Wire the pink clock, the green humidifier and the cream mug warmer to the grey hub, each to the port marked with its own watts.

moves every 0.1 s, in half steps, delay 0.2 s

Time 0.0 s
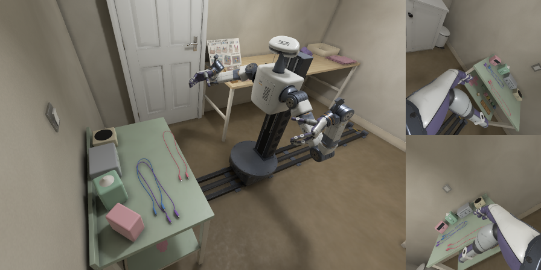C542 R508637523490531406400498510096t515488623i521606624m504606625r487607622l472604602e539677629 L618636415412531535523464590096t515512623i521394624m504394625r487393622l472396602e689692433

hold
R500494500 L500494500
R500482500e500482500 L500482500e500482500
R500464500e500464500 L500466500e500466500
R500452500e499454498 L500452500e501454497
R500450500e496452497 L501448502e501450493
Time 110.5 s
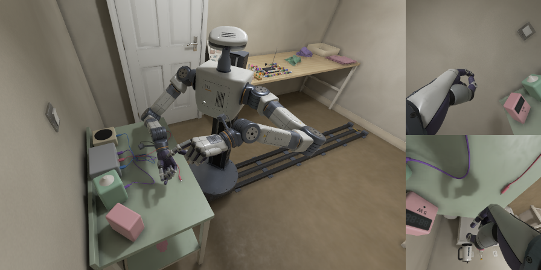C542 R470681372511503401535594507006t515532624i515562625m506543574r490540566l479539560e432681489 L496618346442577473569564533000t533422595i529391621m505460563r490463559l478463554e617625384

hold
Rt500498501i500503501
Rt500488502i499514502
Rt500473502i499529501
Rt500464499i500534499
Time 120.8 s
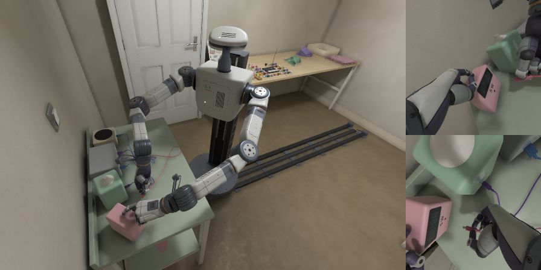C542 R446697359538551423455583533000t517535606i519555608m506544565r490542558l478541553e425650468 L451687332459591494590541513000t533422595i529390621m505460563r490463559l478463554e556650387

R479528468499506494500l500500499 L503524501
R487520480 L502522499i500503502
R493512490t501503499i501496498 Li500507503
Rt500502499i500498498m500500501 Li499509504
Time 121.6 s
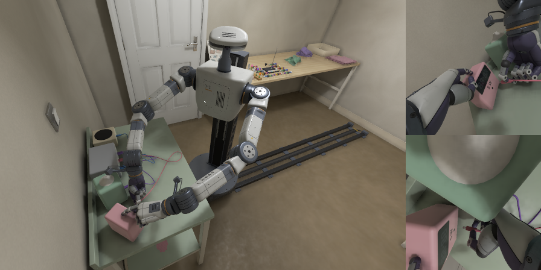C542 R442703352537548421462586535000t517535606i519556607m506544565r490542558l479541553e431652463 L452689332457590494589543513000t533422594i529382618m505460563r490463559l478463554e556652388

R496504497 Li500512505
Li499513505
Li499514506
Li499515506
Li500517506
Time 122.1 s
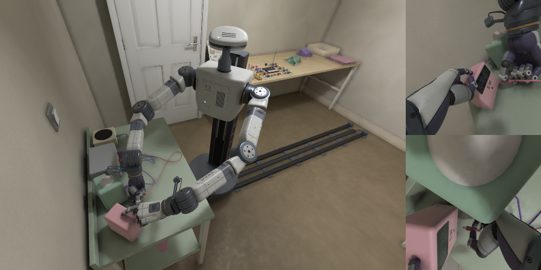C542 R441703352537548421462586535000t517535606i519556607m506544566r490542559l479540553e431652463 L452689332457590494589543514000t533422594i529383618m505460563r490463559l478463554e556652388

Li499519507
R499502494502500499500t501503498i501496498m500500501r500500501l500500501 L501518502i500519507
R503502485t501506497i501493497m500500499r499500500l500501500 L503524501i500520507
R506502477504502498500t501507497r500501498l500501499 L503532501i500521507
R506504472i501492497m500501498l500501498 L503536501
R505504475504502498500t501508497m500501498r500501498 L503538501500502491500i500523507
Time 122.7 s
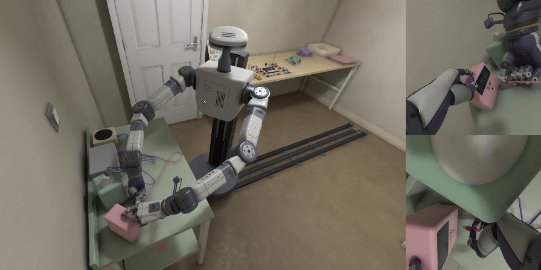C542 R442703350537549421463586536000t517535606i519555608m506544566r490542559l478541553e434651460 L451689332456590494589544514000t533422594i528384619m505460563r490463559l478463554e556652388

R502504478504500498500 Li500525507
R501504484t501508496i502492495m500500499r500500499l500500499 Li500526508m501500500
R497506490503500501500
Li500527507m501500501
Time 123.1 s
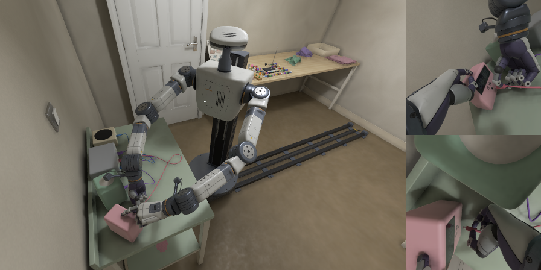C542 R443703346537550422464585538000t517535606i519555608m506545563r490543557l478542552e439650455 L451689332455589493588545514000t533422594i529383619m505460564r490463559l478463554e556653388

L503536501i500528508
Li500530508
Li500532507
Li499533507m499499501
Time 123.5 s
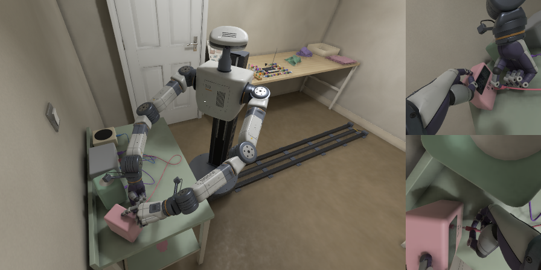C542 R443703346537551422464585538000t517535606i520555608m506545563r490543556l478541551e439650454 L451689332455589493588546514000t533422594i529384619m506460564r490463559l478463554e556653388

R497506495
R496506493
Li499533507
Lm500500499
Li499534507
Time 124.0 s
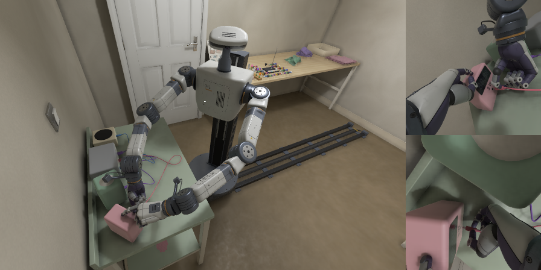C542 R443704345537551422464585538000t517535606i520555608m506545563r490543556l478541551e440650454 L451689332454589494588546514000t533422594i529385619m505459565r490463559l478463554e556653388

hold
Li499535507m500501500
hold
Li498535507
R499504494
R498504492 Lm501500500
R497504490
R494504489
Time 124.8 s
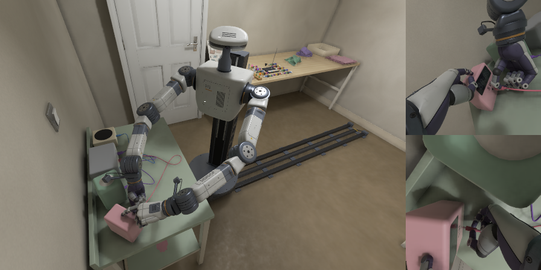C542 R443704345537551422464585538000t517535606i520555608m506545563r490543556l478541551e440649453 L451689332454589494588546514000t533422594i529386619m505460564r490463559l478463554e556653388

R494502489
R495502491 Lm499500500
Rt502510495i501491494
Rt502511494i501489493
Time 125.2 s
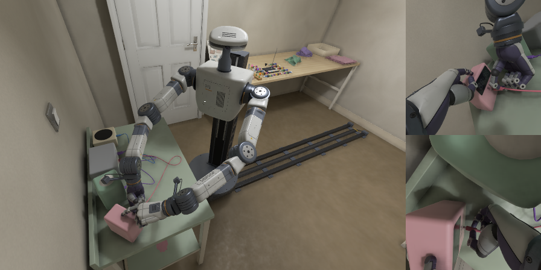C542 R442704344537551422464585539000t517535606i520555608m506545563r490543556l478541551e442649452 L451689332454589494588546514000t533422594i529386619m506460564r490463559l478463554e556653388

Rt503513493i502487492
Rt503514492i501486491
Rt503516491i502484489
Rt503517490
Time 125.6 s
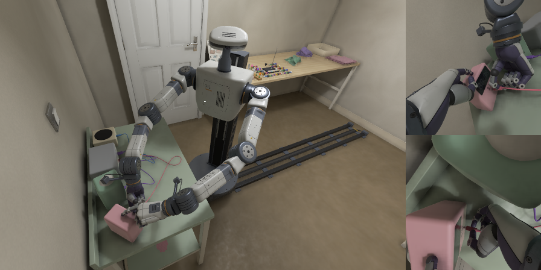C542 R442703343537551422464585538000t517535606i519555608m506545563r490543556l478541551e442649452 L451689332454589494588546514000t533422594i529386619m505460564r490463559l478463554e556653388

hold
hold
hold
hold
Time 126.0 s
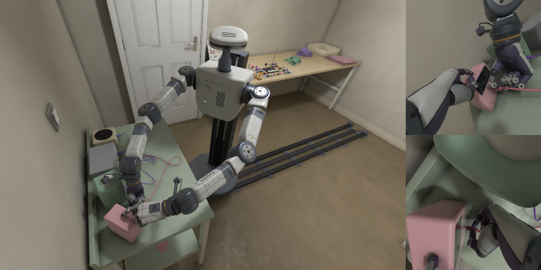C542 R442703343537551422464585538000t517535606i519555608m506545563r490543556l478541551e442649452 L451689332454589494588546514000t533422594i529386619m505460564r490463559l478463554e556653388

hold
R495508494
R493508490 L506538503
R491508487
R488508486 L506538503
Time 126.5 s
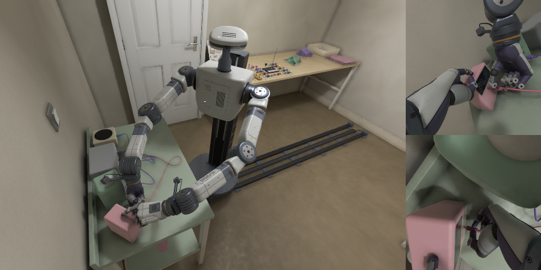C542 R442704343537551422464585538000t517536606i519555608m506545563r490543556l478541551e443648451 L451689332455589494588546514000t533422594i529385619m505460564r490463559l478463554e556653388

R485506485
R487504484 L506538503i500536507
R486504482
R486504482 L506538503
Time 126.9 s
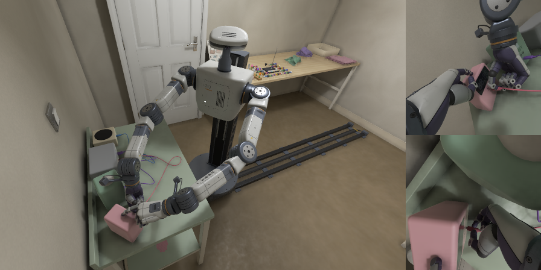C542 R441704342537551423464585538000t515536605i519556608m506545563r490543556l478541551e446648449 L451689332455589493588546515000t533422594i528385619m505460564r490463559l478463554e556653388

hold
Rt507516492
Li501536507
hold
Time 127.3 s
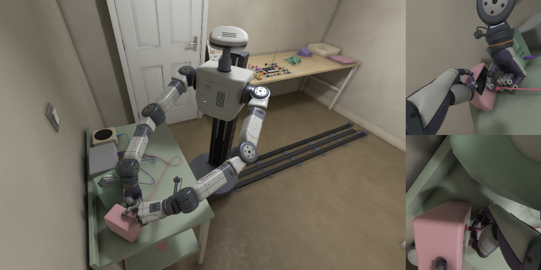C542 R440704341537551422464585538000t515536606i519556608m506545563r490543556l478541551e448647448 L451689332455589493588546515000t533422594i528385619m505460564r490463559l478463554e557653388

hold
R493504495 L504538500
R495504498 L502538499
R496504502 L501538497
R499504503 L502538499
L502538499
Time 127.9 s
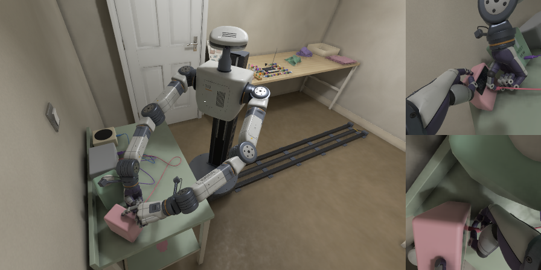C542 R440704341537551422464585538000t516536606i519555608m506545563r490543556l478541551e446647449 L451689332455589494588546515000t533422594i530386619m505460564r490463559l478463554e555653388

Lt499500500
hold
Li497535506
Rt503513493i503488492 L504534503t498500500
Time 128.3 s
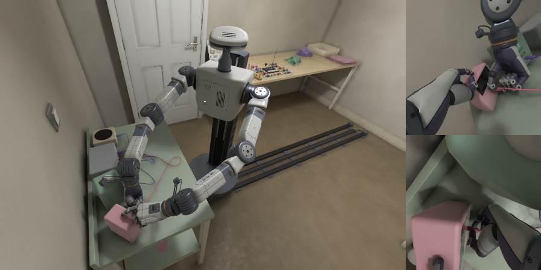C542 R441704341537551422463585538000t518535607i519555608m506545563r490543556l478541551e446647449 L451689331454589494587546514000t534422594i531387620m505460564r490463559l478463554e555652389

Rt501505498i501495498 L503508505e504480491
R496502500t500499500i500501500 L504476507
R496500505t501496500i500503500 L506444511500502491500i497532505
R500498509t501494501i499505499 L509418513499500498500t501500500i496526502
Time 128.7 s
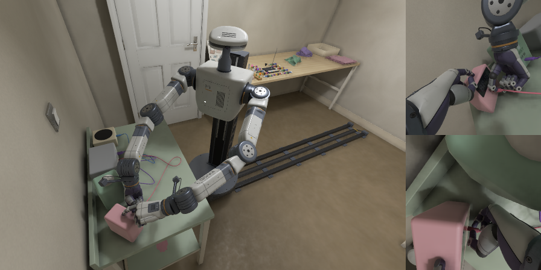C542 R440704341537551422464585538001t517535607i518556609m506545563r490543556l478541551e445647450 L450686333456590494589544514000t532422594i531399624m505460564r490463559l478463554e556650387

R506496515t499484500i498517499m500499505r500499502l501499504 L506398524498500505500i500496500
R507490521t498482506i497526507m500498507r500498506l500499503 L503394532497500508500i502480498e543460478
R504486529t497483509i497523510m500499507r500498506l501498506 L502400538497500511500i502478497e541458479
R505478531t497489508m500500506r500500502l500500503 L501404540498500513500i499483496
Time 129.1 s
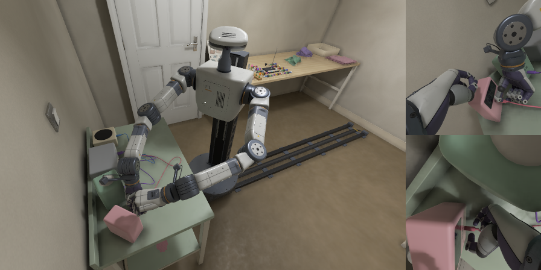C542 R441703344537551422464585539023t517520609i516573610m506543567r490541559l478541554e440648453 L452666337454588493587547514000t533423595i529409626m505460564r490463559l478463554e566643382

R506468537i499507504r500500502l500500503 L503406544498500513500i498490497
R510452540t499497502i500502501m500500503r500500502l500500502 L503406548499500512500
R512440544i500499500 L503410553500500513500
R517432545t501499500r500500502 L502410555498500514500e528460492
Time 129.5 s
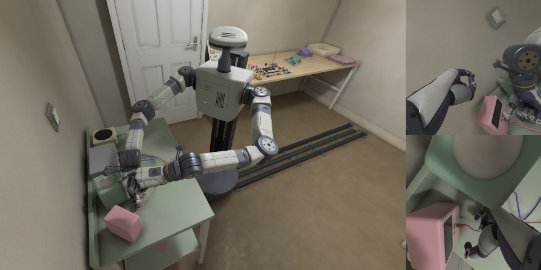C542 R443696352537551422464585539041t514509617i515587619m506543574r490541563l478540558e430648461 L452646346446584491583554513000t533422594i528391622m505460564r490463559l478463554e573635379

R521430548r500500502l501500501 L504414559498500513500e524462494
R521432548 L502418560498500510500e519466497
R520442546 L503426557500500509500e512470498
R518452538 L500436552499500507500e506472499
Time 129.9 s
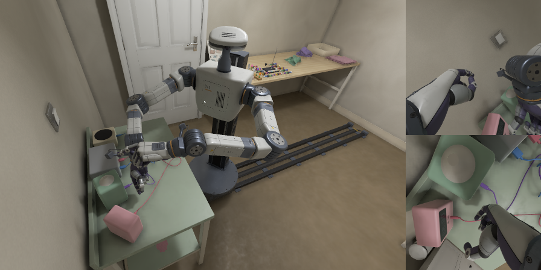C542 R447681362537551422464585538041t515508617i515585618m506543574r490541565l479540559e422643469 L452627358439579490578562512000t533422594i528390622m505460564r490463559l478463554e579627378

R512470523 L501462531
hold
hold
hold
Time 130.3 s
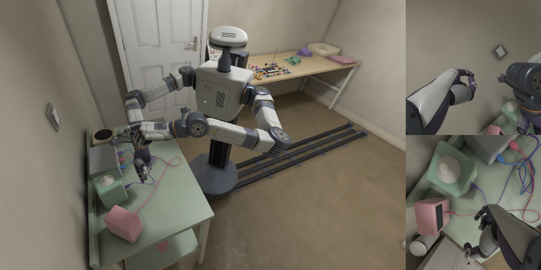C542 R449674368537551422464585538041t515508617i515585618m506543574r490541565l479540559e419641472 L453618366437577489576564512000t533422594i528390622m505460564r490463559l478463554e580623378

L500500500
hold
R501500502
R504498503 L500500500
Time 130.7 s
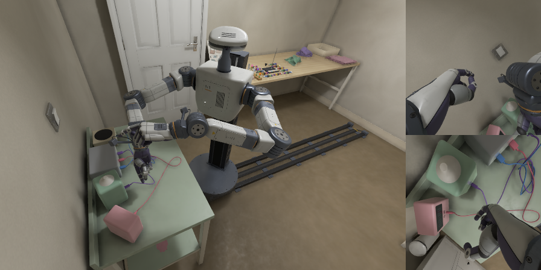C542 R449674367537551422464585539041t515508617i515585618m506543574r490541565l479540559e419641472 L452618365437577489576564512000t533422594i528390622m505460564r490463559l478463554e579623378

hold
R501498502
hold
hold
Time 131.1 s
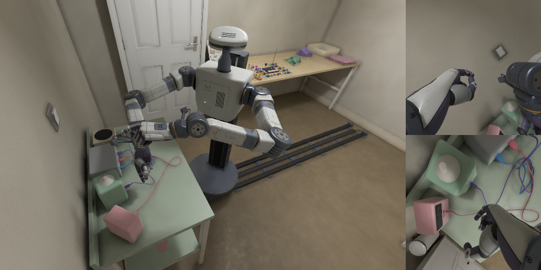C542 R450674368537551422464585539041t515508617i515585618m506543574r490541565l479540559e419641472 L453618365437577489576564512000t533422594i528390622m505460564r490463559l478463554e580623378

L500500500
hold
hold
hold
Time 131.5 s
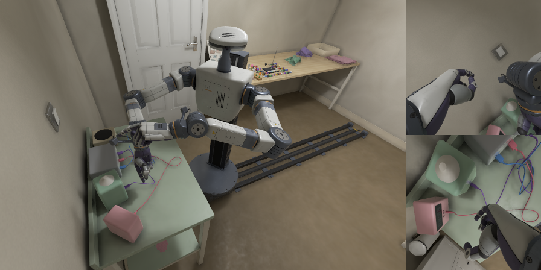C542 R450674368537551422464585539041t515508617i515585618m506543574r490541565l479540559e419641472 L452618365437577489576564512000t533422594i528390622m505460564r490463559l478463554e580623378

hold
hold
hold
hold
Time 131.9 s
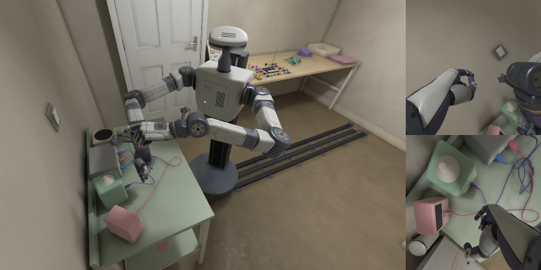C542 R450674368537551422464585539041t515508617i515585618m506543574r490541565l479540559e419641472 L452618365437577489576564512000t533422594i528390622m505460564r490463559l478463554e580623378

done
